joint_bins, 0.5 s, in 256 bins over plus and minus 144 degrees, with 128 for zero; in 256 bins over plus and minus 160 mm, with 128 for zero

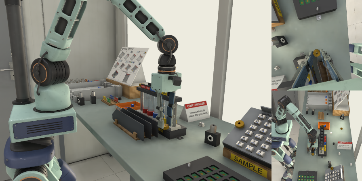R joints 50 23 20 112 -10 46 -122, 400 -247 100, 1 0 -100, -99 -12 -1, 29. Torso joints 354. Base. Camera -27 -887 383, 42 88 -21, 90 -43 0

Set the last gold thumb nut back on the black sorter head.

127 123 131 119 130 142 124 0 128 128 128 128
